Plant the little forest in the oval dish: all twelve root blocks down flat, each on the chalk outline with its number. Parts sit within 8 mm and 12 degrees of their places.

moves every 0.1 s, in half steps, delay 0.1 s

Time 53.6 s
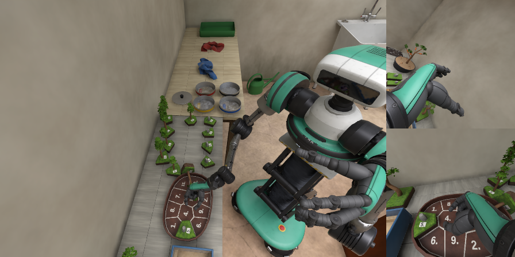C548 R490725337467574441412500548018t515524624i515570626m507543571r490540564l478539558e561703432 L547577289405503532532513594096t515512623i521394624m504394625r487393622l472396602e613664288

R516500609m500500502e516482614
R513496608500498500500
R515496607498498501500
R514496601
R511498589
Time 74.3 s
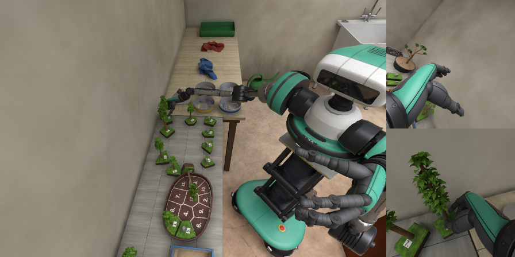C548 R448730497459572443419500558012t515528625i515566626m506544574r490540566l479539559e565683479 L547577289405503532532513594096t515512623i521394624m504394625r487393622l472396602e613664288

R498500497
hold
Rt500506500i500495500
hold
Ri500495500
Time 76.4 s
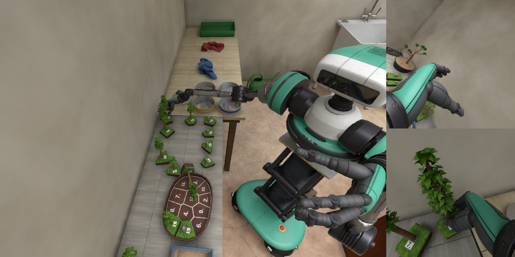C548 R447731495459572443419500559001t515534624i517557625m506544566r490540558l479540552e564683478 L547577289405503532532513594096t515512623i521394624m504394625r487393622l472396602e613664288

R518460487500502500500m500501498r500501499l500501499e540490537
R533444478e561492543
R549432464500502500500
R557426455498504501500t503511496m500500499r499501499
R556424446497506499500
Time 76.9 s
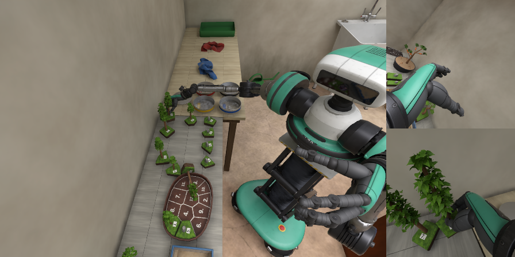C548 R455717489458572445420500560002t514534624i517556625m506545563r490541557l478541551e576681487 L547577289405503532532513594096t515512623i521394624m504394625r487393622l472396602e613664288

R550422440499508498500
R540424434500510500500
R529426427500510500500
R518430420498510501500
R510434415497512499500
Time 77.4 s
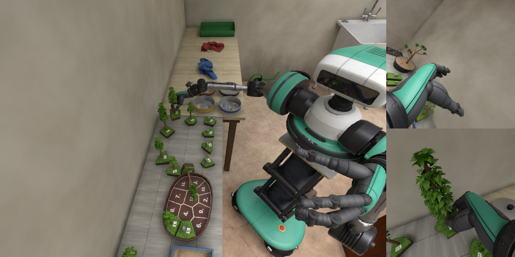C548 R465697471453572449426500567001t515534624i517556625m506545563r490542556l478541551e589683490 L547577289405503532532513594096t515512623i521394624m504394625r487393622l472396602e613664288

R502440410499512498500
R498446406500512500500e451478499
R496454403500510500500
R495462401500508500500
R495470398499506498500
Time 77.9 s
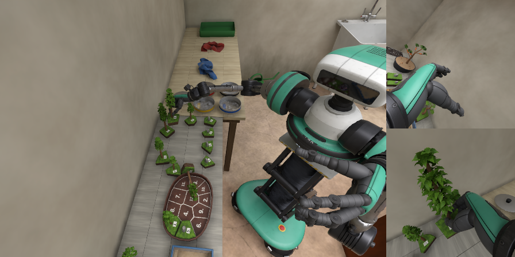C548 R465683446448572454434500575001t515534624i517556625m506545563r490542556l478541551e579680489 L547577289405503532532513594096t515512623i521394624m504394625r487393622l472396602e613663288

R497478397499504498500e429442494
R499486401500504500500e431428494
R499492405e431410490
R500496421e440422482
R499502440499502498500e457482470
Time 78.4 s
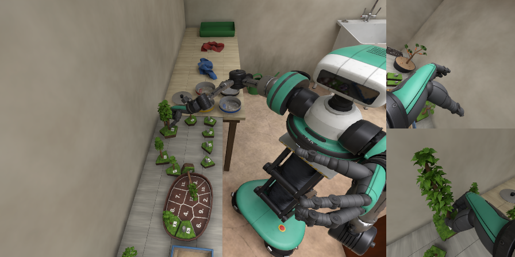C548 R464679419446572456437499578001t515534624i517556625m506545563r490542556l478541551e560662487 L547577289405503532532513594096t515512623i521394624m504394625r487393622l472396602e613663288

R500504444e467550452
R502506433e469576437
R503514415498500501500
R502520401
R505526395501502502500
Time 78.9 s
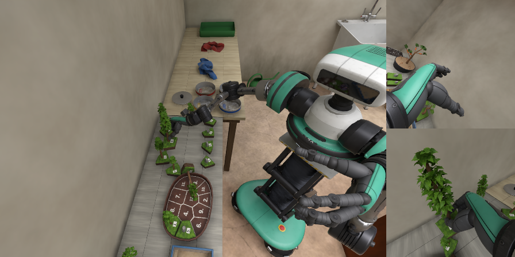C548 R464681403446572457438501579001t515534624i517556625m506545563r490542556l478541551e550671473 L547577289405503532532513594096t515512623i521394624m504394625r487393622l472396602e613663288

R506530396
R505536399498502501500
R506544404e485528416
R506550408500502500500e490522420
R505552411500502500500e497520420
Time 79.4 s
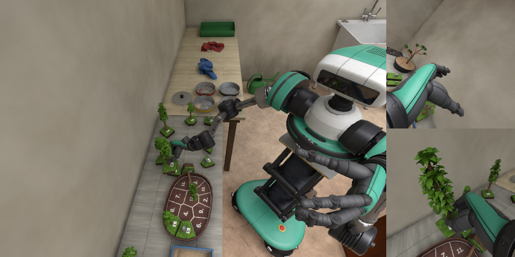C548 R465692373444572458440500580001t515534624i517556625m506545563r490542556l478541551e543683448 L547577289405503532532513594096t515512623i521394624m504394625r487393622l472396602e613664288

R503556412498502501500e503518419
R503560415498502501500e508516419
R502564417500504500500e510512419
R502562422e511506421
R503556431498502501500e514502429
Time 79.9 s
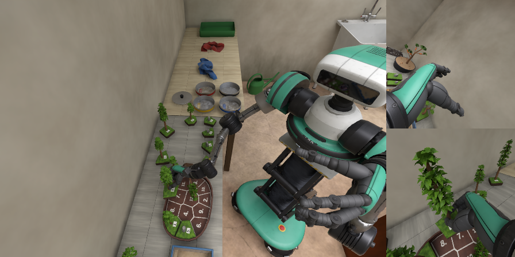C548 R465707351443572460442500581001t515534624i517556625m506545563r490542556l478541551e544688425 L547577289405503532532513594096t515512623i521394624m504394625r487393622l472396602e613664288

R502546445498502501500e513498439
R501532462e509496457
R502518480e504500472
R500506493e502500487
Re498500497
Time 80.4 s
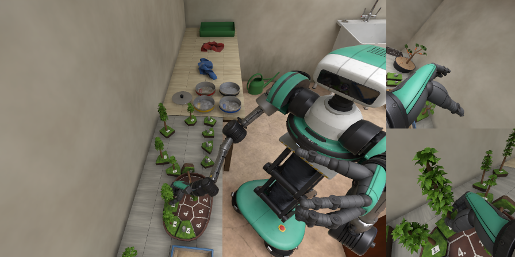C548 R466718338443572460443500582001t515534624i517556625m506545563r490542556l478541551e547687411 L547577289405503532532513594096t515512623i521394624m504394625r487393622l472396602e613664288

R501498502500502500500
hold
R500498500
hold
hold
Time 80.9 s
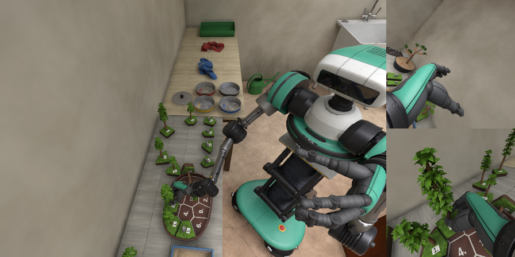C548 R466719338442572461444500583001t515534624i517556625m506545563r490542556l478541551e547687411 L547577289405503532532513594096t515512623i521394624m504394625r487393622l472396602e613664288

R500502504500502496500
R501506506500504496500
R500508504
R501510502
R500510500
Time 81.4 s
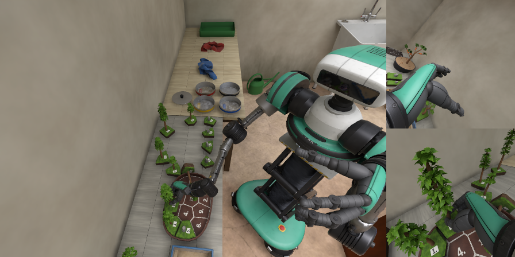C548 R466720338443573462445501584001t515534624i517556625m506545563r490542556l478541551e547687410 L547577289405503532532513594096t515512623i521394624m504394625r487393622l472396602e613664288

R502510499
R502510499
R500510500
R500508500t503512497r500501500
R500508500499500498500
